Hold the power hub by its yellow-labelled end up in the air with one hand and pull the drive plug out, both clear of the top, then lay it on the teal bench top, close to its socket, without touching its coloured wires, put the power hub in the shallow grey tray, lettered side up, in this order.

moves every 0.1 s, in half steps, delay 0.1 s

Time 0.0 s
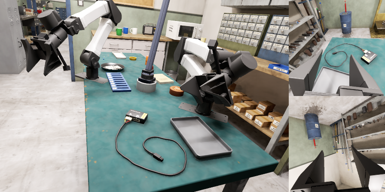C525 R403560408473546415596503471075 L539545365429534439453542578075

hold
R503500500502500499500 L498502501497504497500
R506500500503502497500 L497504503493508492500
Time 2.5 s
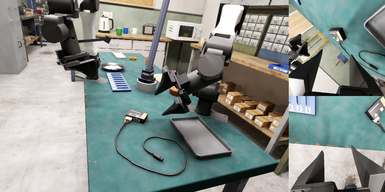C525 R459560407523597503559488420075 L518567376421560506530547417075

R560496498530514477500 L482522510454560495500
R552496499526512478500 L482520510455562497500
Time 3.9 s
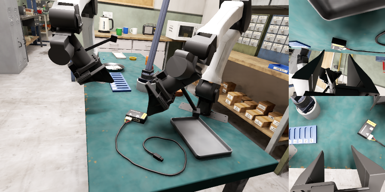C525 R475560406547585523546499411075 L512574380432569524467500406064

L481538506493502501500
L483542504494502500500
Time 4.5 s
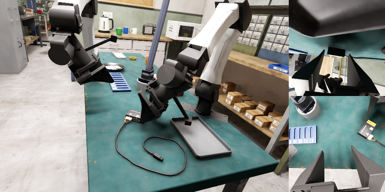C525 R475560406547585523546499411075 L507583381431569522465495406064

hold
hold
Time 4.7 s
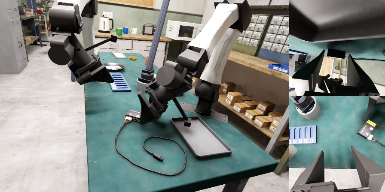C525 R475560406547585523546499411075 L507584381431569522465494406064

R503500500503502500467 L501504502500500497460
L501504502500500497460
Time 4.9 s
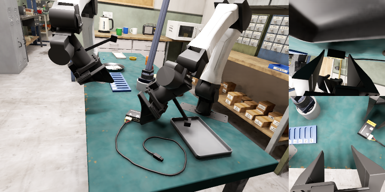C525 R475560406547585523546499411075 L507584381431569522465494406064

L500504500502500499460
R503500500502500499500 L502502499500498500490
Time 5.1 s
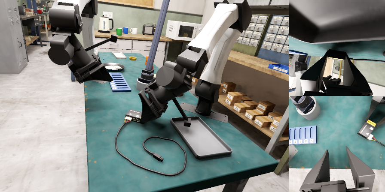C525 R475559406547585524545500411048 L507584381431569522465495407044

L500502500500500500490
L501496502499500498490
L500488503499502498500
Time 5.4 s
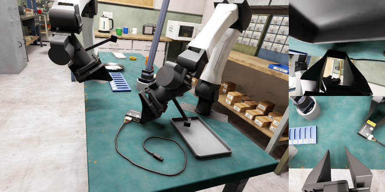C525 R475559406547585524545500411042 L507584381431569522465495406044

L500474503500510500500
L495458504497520503500
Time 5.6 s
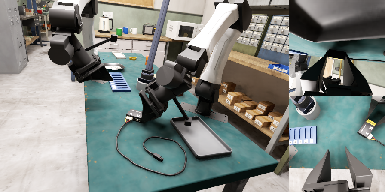C525 R475559406547585524545500411042 L508584381432570522464496407044

R509500495 L488448511494536505500
R519502489500498497500 L486450515492548507500
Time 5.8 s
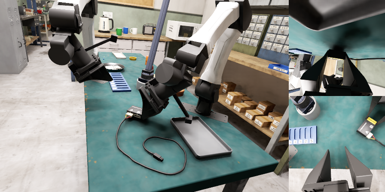C525 R475559406547585524545500411042 L508581382434570526459496409044

R533502477 L485452519491556508500
R546502465499498496500 L487456522492560507500
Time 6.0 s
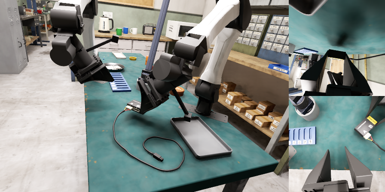C525 R477560405547585524546499411042 L507575384439570537442492419044

R554502458497498497500 L487456522492558507500
R554504461497496497500 L487458519494556505500
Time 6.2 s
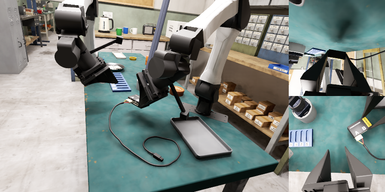C525 R481560402548585524546499411042 L506573385444571544430489429044

R546502468 L490464516495546507500
R534502475 L491474511497534505500
